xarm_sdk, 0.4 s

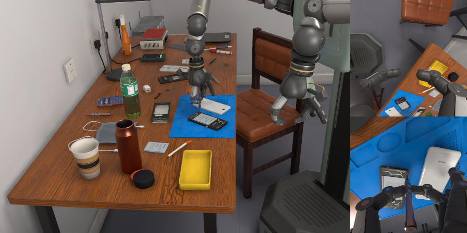R 491 -234 60, -3 3 -100, -78 -62 0, 5, tips 0 -13 129, 23 81 144, 0 10 130, -23 81 144. L 473 287 217, 18 1 -98, 98 -2 18, 26, tips 0 23 129, 23 -102 129, 0 -21 131, -23 -102 129. Base. Camera 1066 996 770, -30 -81 -49, -92 39 -8
right.set_servo_cartesian([491.2, -234.4, 59.9, 179.9, 2.2, -51.4])
right.set_gripper_position(35)
right.move_thumb(0.0, -12.9, 128.8)
right.move_index(23.0, 81.0, 144.3)
right.move_middle(0.0, 9.9, 130.5)
right.move_ring(-23.0, 81.0, 144.3)
left.set_servo_cartesian([473.0, 287.0, 216.9, 169.4, -0.6, 89.0])
left.set_gripper_position(176)
left.move_thumb(0.0, 23.1, 129.1)
left.move_index(23.0, -102.4, 129.1)
left.move_middle(0.0, -20.7, 131.1)
left.move_ring(-23.0, -102.3, 129.3)
base.move(0.0, 0.0, 0.0)

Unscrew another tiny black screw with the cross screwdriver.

right.set_servo_cartesian([493.5, -237.1, 58.3, 179.8, 2.2, 3.9])
right.set_gripper_position(0)
right.move_thumb(0.0, 7.8, 112.9)
right.move_index(23.0, 81.5, 143.9)
right.move_middle(0.0, -23.2, 96.7)
right.move_ring(-23.0, 81.5, 143.9)
left.set_servo_cartesian([473.2, 287.1, 217.1, 169.4, -0.6, 89.0])
left.set_gripper_position(179)
left.move_thumb(0.0, 23.6, 129.2)
left.move_index(23.0, -102.1, 129.1)
left.move_middle(0.0, -20.9, 131.0)
base.move(0.1, 0.0, 0.0)
